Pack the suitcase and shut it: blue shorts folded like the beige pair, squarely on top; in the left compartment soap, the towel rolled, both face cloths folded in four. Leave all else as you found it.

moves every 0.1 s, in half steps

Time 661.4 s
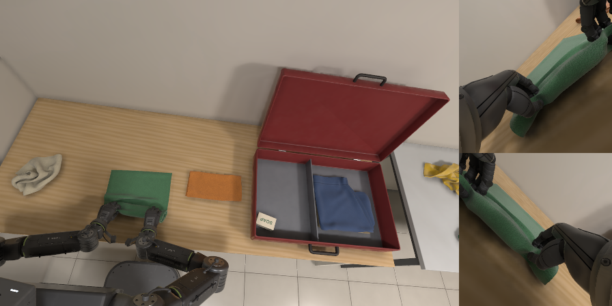C563 R443791309499594533497467594005t516535602i519551605m504553605r490550603l477549592e514737249 L403791313505595531484532407006t515466602i518448605m503448605r489450603l477452592e325738262

Rm500490497 Ll500501500
R500504497t501523488l500499500 L496504498t503476488
R499502484i498483493 L496504484497498500500m501510497
R500502470497500500500m500490496l500499500 L496502469496498501500i500519493r501504499l500501500
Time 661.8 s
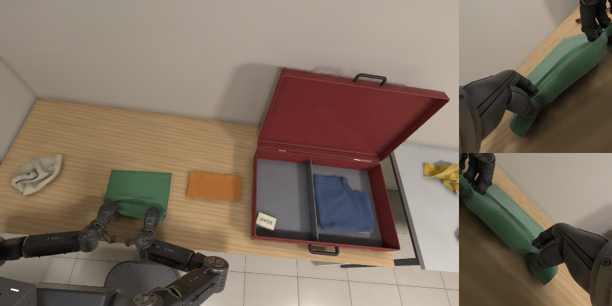C563 R443791308499595533497467594004t516535602i518551605m503552605r490549602l477548592e514737249 L403791312505595531484531406005t514466602i517448606m503448605r489451603l477453592e324738262

R497500459494500500500e506500489 L495502456e492500488
R499500452t501523487e508498488 L496500449494500500500t502476487i499520492m500511496r500505499l500501500
R498500450494500500500e506500486 L497500446494500500500t501475487l500501500
R499500452494500500500e504506472 L497500446493500501500e491508470
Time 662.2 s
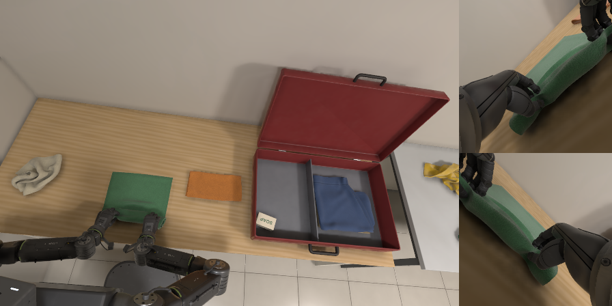C563 R443790301499595530497470595004t515535602i518551605m503552605r490548602l477548592e515737246 L403790305505596529484529406005t516467603i522449606m503449606r489453603l477454592e323738260

R498498453494500500500e502512460 L497500446l500501500e493514457
R498498453494502500500e499516455 L496500449496500501500t501474486r501504499e495516450
R499498466e499512466 L496500463m501511495e496512460
R499500479t501524487r500497499l500499500e499508479
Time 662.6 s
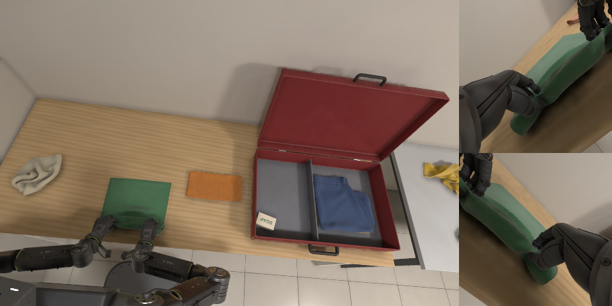C563 R442790295499596528498472596004t515535602i518551605m503551605r490547602l477548592e515738240 L402790298505596527484527405004t516467603i522449606m503450605r489454603l477455592e322740253

hold
Rr500497499
L500502497l500501500
hold
R500496500494500500500r500497499 L500496500494500500500
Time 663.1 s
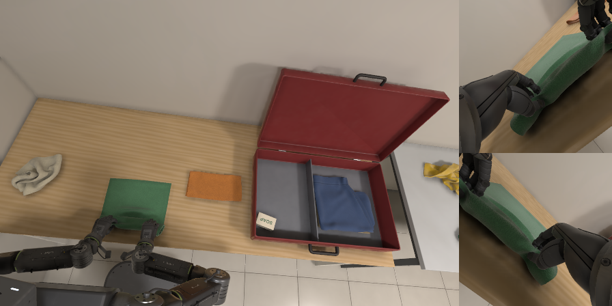C563 R442790295499596528498472596004t515535602i518551605m503551605r490547602l477547592e515739239 L402790297505596526484527405004t516467603i522449606m503450605r489454603l476455592e322741252

R500486508486500499500e497500500 L500486506487500501500e503502497
R501478516479500498500e497500506 L501478513481500503500e506502503
R501474518475500499500 L501474516477500505500m501510496
R501478521472500499500m501491497r500497499 L502478520474500505500
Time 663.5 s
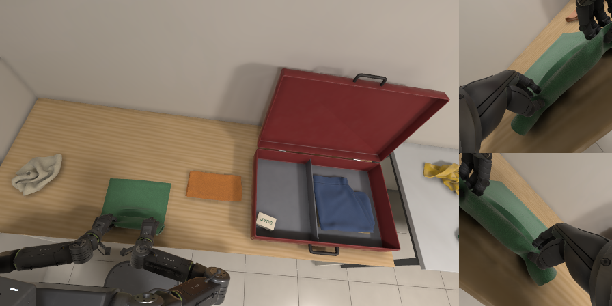C563 R443787296500598519498481598003t515535602i518551605m503551604r490545601l477547592e515739240 L402788299503598518484518403004t516467603i522450606m503450605r490455603l477455592e322741253

R500484527470500500500 L502482526472500504500
R500488533469500499500i499483493 L503490530469500504500t501473486r500502499
R500494533469500499500e492486553 L503494533469500504500i494518493
R501498534467498500500i498483493m501491496e491482558 L504498534469500504500e517484557
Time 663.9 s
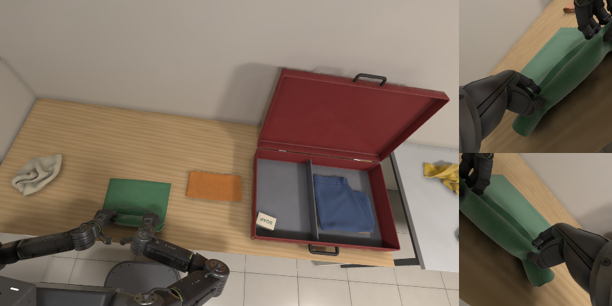C563 R443786301500600502498498600003t516535603i519550605m503550605r489544601l477547592e514737247 L402786303501600501483502401004t516467603i521450606m503451605r489456603l477455592e325740259

R501500534467500500500t501525486l500499500e489482556 L503498535469500504500i496519492m501510495e514470571
R503500535466500499500i498483493 L503500535467500506500t502472485i501520491r500502500l500501500e512460578
R503500535468500497500 L500502535467500506500t502472485i503520492m501510496e515460573
R501502534469500499500m501492497e482482552 L501502534467500506500e517462566
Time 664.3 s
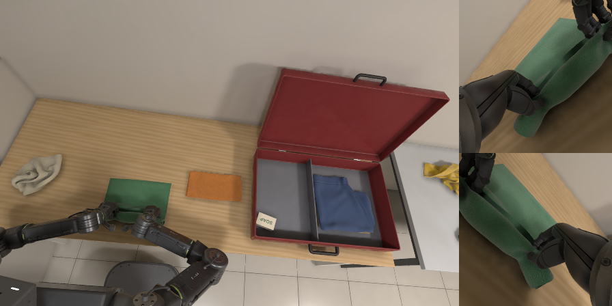C563 R443786306501599483498517599003t516534603i519550605m503549604r490543601l477546592e512735255 L403786308497599484484483403003t518467603i520451606m503452605r489457603l476456592e327735270

R499504531470500500500e482478552 L502504531470500506500i496519492e519464562
R500506530470500500500e482476552 L502506531472500504500e520462557
R500508530470500500500r500499500e481478550 L502508528472500504500e520462555
R502510528472500499500t501526486e478478547 L502508528472500504500t499470484r500501500l500501500e523462552
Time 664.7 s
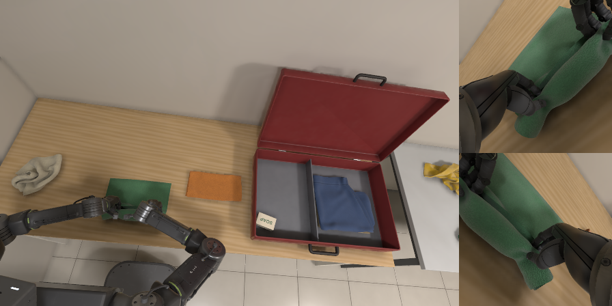C563 R443787310501594467498533594003t517534603i520549605m503549605r490543601l477546592e509731264 L403787313494594467484467407003t519468604i521452606m503453605r489458603l477456592e330729279

R502508526472500499500m501492497e478478547 L502508526472500504500m501509496e526464549
R501506521483500499500t500523488i497485494m501493497r500501500l500501500e487476536 L501506521483500502500t498473486i495516493m501508496r500499500l500499500e517466539
R502502514506500500500t498510496i497494498m500499499r500506501l500506500e505476523 L501504516504500499500t496486494i496507496m501501498r500494500l500495500e502468526
R500500508525500501500t496494500i498504500m500506500r500511501l500508500e518476508 L498500510526500495500t495502499i498496499m500494500r500489500l500488500e486478508
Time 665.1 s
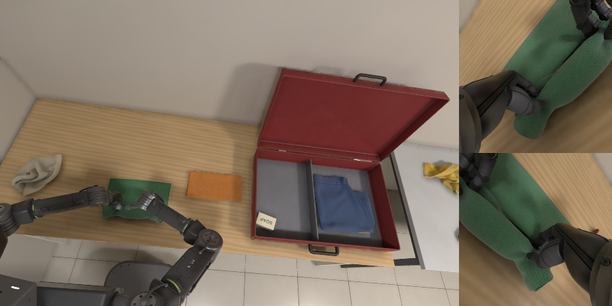C563 R444788314501590457498543590003t516533603i519550605m504549605r489544601l477547592e507728270 L403788316493590457485457411004t517469604i516451606m503453605r489457603l477456592e333723286

R501496501538500500500t496489501i498507500m500508500r500513501l500510500e527478500 L498496504538500494500t496508501i501493500m500491501r500487500l500486500e478490493
R500496500542500502500t497488501i499507500m500507500r500509501l500506500 L500496500543500493500t495509501i501494500m500492501l500490500
R499494499544500503500t498489501i499506500l500506500e523496484 L501496499543500493500t495508501i500495500m500495500
R500494500544500503500i500502501m500501501r500502500 L499496499544500492500t497506500i500498500m500499500
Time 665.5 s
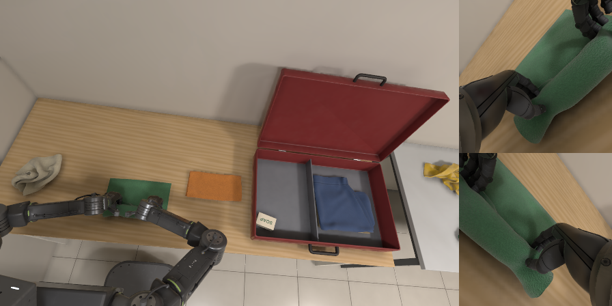C563 R444788315501597478498522597023t513522604i517557605m503557605r489556602l477557592e511725269 L403788318496597478484478404020t513477605i518444605m503443606r489444603l476443592e330723284

R500494500545500502500m500499500 L499496499544500492500t497504500i499500500
R500494497542500502500t499491500i500504500m500505500r500506500l500507500 L499494499543500493500t498507499i500497500m500497500r500495500l500495500
R499494499540500502500t499490500i500506500m500506500r500507500l500507500 L501494499540500493500t498510499i500494500m500494500r500493500l500493500
R499494499537500502500t499491500m500506500 L501492499537500493500t499509499
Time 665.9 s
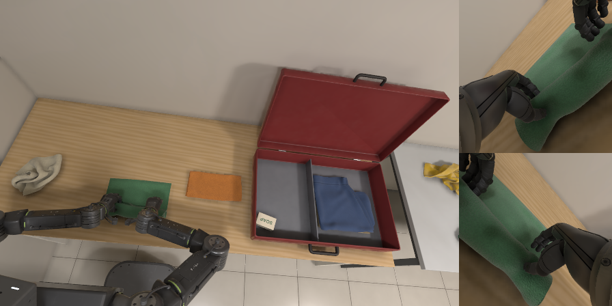C563 R444787316500600501498499600034t512514604i517561606m503561605r489561602l477563592e513727264 L403787319500600501483501401030t511484604i517441605m503441606r489440603l476439592e327726280

R500494500537500502500 L500494500537500493500e492514480
R500494500537500502500 L500494500536500494500t500503500
R500492500537500502500t499500500 L499492501536500494500
R500490500531500501500t500498500i500503500m500503500r500503500l500503500 L500490500530500494500t501504500i500496500m500496500r500496499l500496500
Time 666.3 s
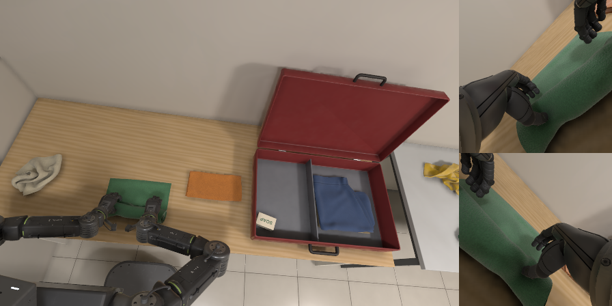C563 R443786317499598521498479598042t512509604i517564606m503564605r489564602l477566592e514730260 L404786320504598521484521404040t511490604i517437605m503438606r489437603l476436592e325728277

R501488501521500499500t500499500 L500486503521500497500t501503500
R501484501 L501484501
R501482499506500500500t501501500e504494504 L500482500507500499500t501499501
R500480492506500500500t501502500 L500480492t501498501
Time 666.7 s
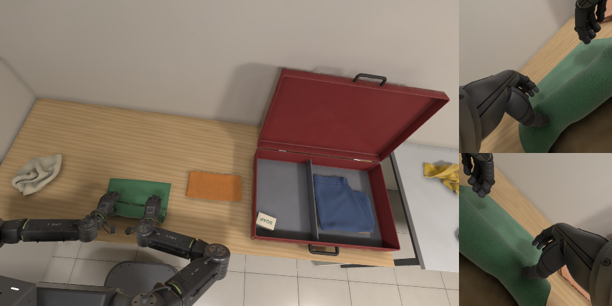C563 R444783318499595530498470595046t512508604i517566606m503566605r489567602l477568592e515730258 L404783320505595530484530406046t512493604i518434605m503434606r489433602l476432592e325729275

R498478483506500500500t501503500 L499478484506500500500t501496501
R498478474506500500500t500503500 L498478474506500500500
R498480469506500500500t500503500 L498480469507500499500t500497500
R499486466506500500500 L497484465e491510478
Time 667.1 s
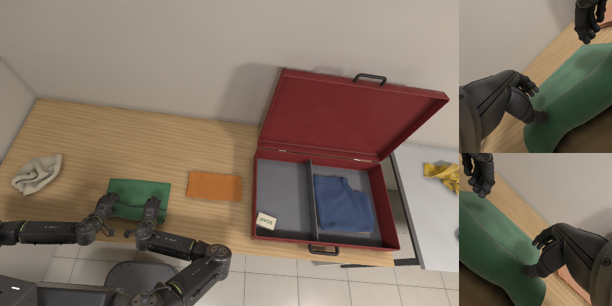C563 R443780315499594533498467594043t513511604i517567606m503566605r489567602l477568592e516730257 L404780317506594533484533407042t513489605i518434605m503434606r489433602l476432592e323729274

R497492465506500500500 L497492465506500497500e493516471
R497498465506500500500e501516472 L499498463507500499500e494520467
R499504463506500500500e500520465 L499506463e497522465
R498506469506500500500e499520466 L498506469506500500500e497520470
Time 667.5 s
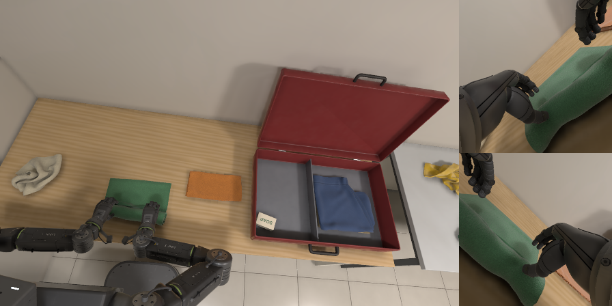C563 R443779310499593536498464593042t513512604i517567606m503566605r489567602l477568592e517732253 L403779312506593536484536408042t513488605i518434605m503434606r489433602l476432592e322732269

R499504479
L499502490
hold
hold
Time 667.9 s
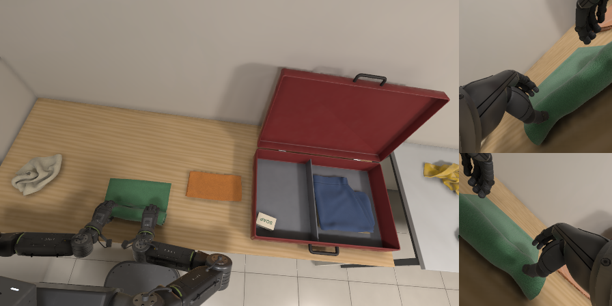C563 R443780307499593537498463593042t513512604i517567606m503566605r489567602l477568592e517733250 L403780310506593537484538409042t513488605i518434605m503434606r489433602l476432592e322733267

hold
R498498521496502498500t500503500i500497499m500497500r500497500l500498500e493504507 L498496521494498500500t500497500i500503500m500504500r500502500l500502500e501498501
R497496544490502498500t500504500m500499500r500496500l500496500e485506514 L492494545490496501500t500496500i500502500m500502500r500504500l500503500e503498506
R497494565486502499500t501514498i500492499m500496499 L490494566486496502500t501485498i500508499m500505499
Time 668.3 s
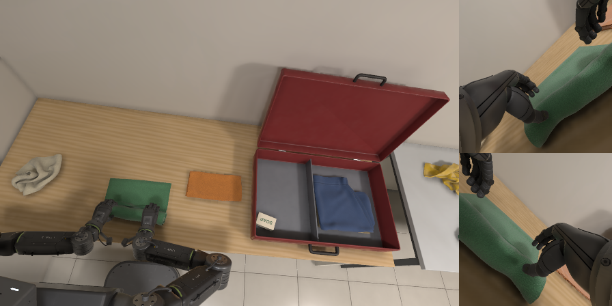C563 R443780310499593536498464593038t513514604i517564605m503565605r489565602l477567592e516734251 L403780312506594535485535408038t513486605i518435605m503436606r489435602l476433592e322733267

R497494571484502501500t500501500i500500501m500499500 L490494572486496502500t500499500i500501500m500501500
R497494573484502501500t501511498i500494499m500496499 L491494573484496501500t500489498i500506499m500504499
R500494574483502499500t499498501i500499500m500499500r500498500l500499500 L491496573484496501500t499502500i500501500m500502500r500502500l500502500
R500498576480502499500t500501500r500497500l500497500 L493500575480496502500t500496500i500503500r500507500l500507500
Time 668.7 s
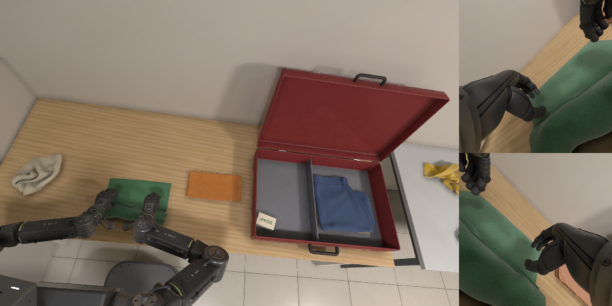C563 R443779322500596527499473596026t513522603i517559605m503562604r489563602l477564592e512733257 L401779324504596526487527405025t513477603i517441605m503439605r489437602l476435592e323731272

R504504578476502500500t500510498i500494499m500497500 L495504578476496503500t500504501i500500501m500501500r500501500l500501500
R505510582473504500500t500498500i500501500m500500501e469478558 L498508581473496503500t500496500i500502500m500501500r500501500l500501500e532476552
R508514582473504500500t500508499i500496500m500498500e465476559 L501514581473496503500t500503500i500499500e537476552
R508518580473504500500t499493502i500503501e461476558 L500518579473496503500t500502500
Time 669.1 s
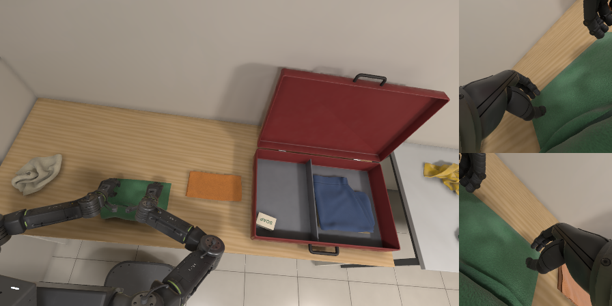C563 R443781334500599512501488599023t513524603i517558605m503561605r489560602l477562592e508730266 L401781337502599512488513401024t513477604i517442605m503440605r489440602l476438592e328728279

R507520572473504500500m500499500 L500520574473496503500i500499500
R505524561479504501500 L502522561477496502500
R505528550484502501500t500497500 L501526548484498501500
R503532538490500501500 L501532537490500501500
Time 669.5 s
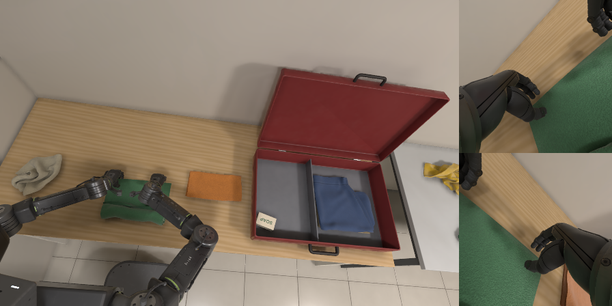C563 R444786345500600499503501600027t512520605i517559605m503560605r489560602l477562592e502728274 L401785347500600499490499400027t513480604i518440605m503441605r489440602l476438592e335725285

R503532530492500500500 L500532530493500501500
R501522518 L501524518
R501512510
hold
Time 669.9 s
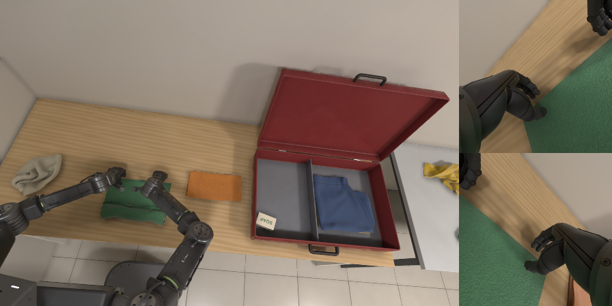C563 R445790349500600495503505600028t512519604i517559605m503560605r489560602l477562592e498728276 L401790351499600495490495401027t513480604i517440605m503441605r489440602l476438592e339726287

R500500497500500500500
hold
hold
R501504499 L500504500
R500510500 L500510500
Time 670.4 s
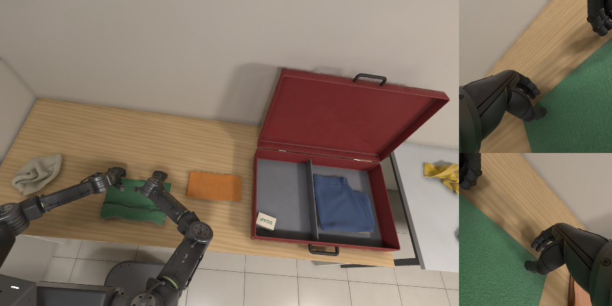C563 R445790349500600495503505600028t512519604i517559605m503560605r489560602l477562592e497728276 L401790351499600495490495401027t513480604i518440605m503441605r489440602l476438592e339726287

R499514499 L501514499
R500516497t500503500i500497500m500498500r500497500l500498500 L500516497t500498500i500502500m500502500r500502500l500503500
Rt500505500i500495500m500495500r500495500l500496500 L500512497499500499500t500496500i500504500m500505500r500504500l500505500
R502506496r500495500l500496500 L499506496i500504500r500504500
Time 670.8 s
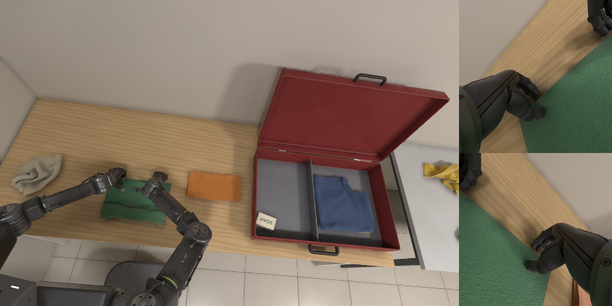C563 R445793349500600495503505600024t512521604i517557605m503558605r489558602l477560592e497729275 L401793351499600495490495401024t513479604i517442605m503442605r489441602l476440592e340727286

R500500494499500501500t500504500i500495500m500495500r500495500l500495500 L499500496497500500500t500497500i500504500m500505500r500504500l500506500
R500500494497500500500t500504500m500496500l500495500 L499500496t500497500i500504500m500504500r500504500
Rt501511497i500494498m500497499r500495500l500494500 L499500496t500497500i500504500r500504500
R499500496t503523492i500488496m500494498r500495500l500494500 L500500494t500497500i500504500m500504500r500504500l501504500
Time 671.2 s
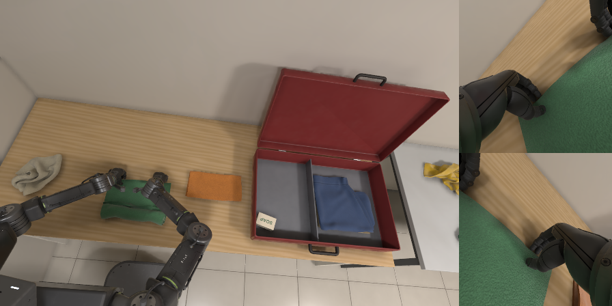C563 R445793348500600494503506600014t513526604i517552605m504553605r489552602l477554592e497729275 L401793351500600494490494401016t513476604i517447605m503448605r489446602l476446592e340727286

R499498496t504530485i499483493m500492496r500495500l500495500 L500498494t500496500i500505500m500505500r500504500l501506500
R500498494t503524488m500493497 L500498494t500496500i500505500m500505500r500504500l500506500
Rr500498500l500498500 L499498496t500496500i500505500m500505500r500504500l500506500
R500500494r500498500 L499498496t500495500i500505500m500506500r500504500l500506500
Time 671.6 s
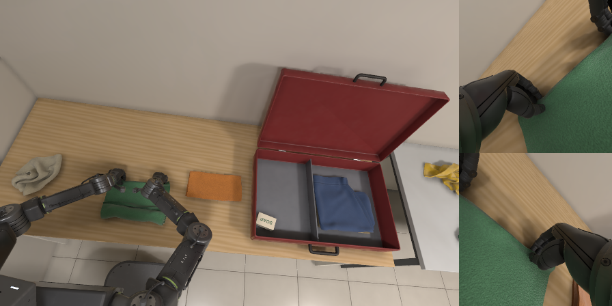C563 R445793348500600494503506600000t512536601i516550604m503549603r489548602l477549592e497729275 L401793350500600494490494401009t513473605i518452606m503452606r489451602l477452592e340727286

Ri501484494m500495498l500498500 Lt500495500i500506500m500506500r500504500l500506500
R500500497t504521489r500498500 Lt499494499i500506499m500507499r500505500l500506500
R501494501503500500500m501494499 L500494503503500500500t499493499i500507498m501508498r500505500
R501488507506500500500i498484494l500499500 L500488508507500499500t499493499i500507498m501506499r500505500
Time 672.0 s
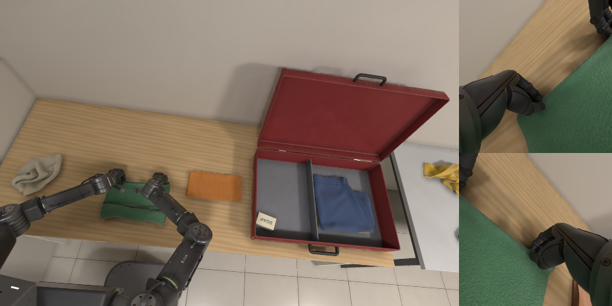C563 R445792348500600494503506600000t513538601i519549605m503548603r489546602l477547592e497729275 L401793350500600494490494401002t514471605i518456606m503457606r489456602l476459592e340727286

R501484513511500500500t503520489i498483493m501494498r500498500l500498500 L499484514510500499500t500492497i500504498m501503498r500506500
R501482516511500500500t503521488m500493497 L499482517513500499500t501479492i499511496m500506497
R502486520511500500500i498482493r500498500 L501486521510500499500t503468484i498517492m501510494
R502490523510500499500t503521488i494486494m500492497l500499500 L502490526510500499500t503468483i498515492m501512494
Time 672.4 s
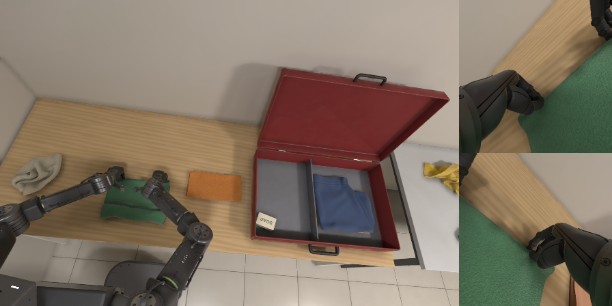C563 R445790351500600499503501600000t514539601i524545604m503548604r489544602l477546592e497729275 L401790353500600500490500400000t513466604i518462604m502459606r489462602l477460592e339727286

R502494528510500499500r500499500l500499500 L502494528510500499500
R502494531510500499500r500499500l500498500 L502494531510500499500
R502496531508500500500t504521489i494486494m501492497r500499500 L502494531508500500500i498517491
R502494528508500500500 L502496528508500500500
